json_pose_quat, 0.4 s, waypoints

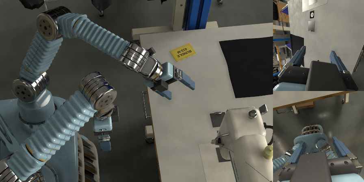R 344 -166 921, 0 0 -100, 0 -100 0, 94. L 598 -11 849, 66 -13 -74, -73 10 -67, 85. Camera 385 -675 1964, 5 52 -85, 99 -11 -1
{"right": {"position": [0.344, -0.166, 0.921], "rotation": [0.000, -1.000, 0.001, 0.000], "gripper": 0.094}, "left": {"position": [0.598, -0.011, 0.849], "rotation": [0.222, -0.608, 0.706, -0.286], "gripper": 0.085}}

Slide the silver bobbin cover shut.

{"right": {"position": [0.344, -0.167, 0.920]}, "left": {"position": [0.689, -0.035, 0.851], "rotation": [0.297, -0.553, 0.681, -0.378]}}
